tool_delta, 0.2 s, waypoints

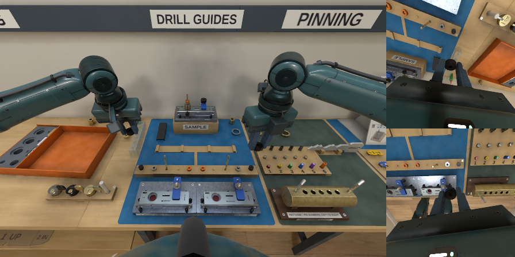R 182 331 308, 0 100 0, 98 0 19, 27. L -201 339 376, -2 97 25, -100 0 -9, 27. Base. Head 0 41. Camera 545, 0 66 75, 100 0 0

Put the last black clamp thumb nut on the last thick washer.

R483480531500500467490 L540459507504499514490 B500500500 E499499
